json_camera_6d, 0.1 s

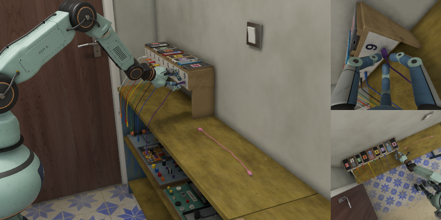R 54 -124 1699, 75 18 64, -35 92 15, 19, tips 0 -18 147, 15 9 146, -15 8 146. Base. Camera 1460, -5 -93 -37
{"arm": {"position": [0.054, -0.124, 1.699], "rotation": [0.560, 0.342, -0.754, -0.355, 0.922, 0.155], "gripper": 0.019, "thumb": [0.000, -0.018, 0.147], "index": [0.015, 0.009, 0.146], "middle": [-0.015, 0.008, 0.146]}, "base": [0.000, 0.000, 0.000]}

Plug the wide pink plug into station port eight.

{"arm": {"position": [0.047, -0.129, 1.695], "rotation": [0.561, 0.342, -0.754, -0.354, 0.922, 0.155], "gripper": 0.025, "thumb": [0.000, -0.020, 0.147], "index": [0.017, 0.010, 0.146], "middle": [-0.018, 0.010, 0.147]}, "base": [0.000, 0.000, 0.000]}
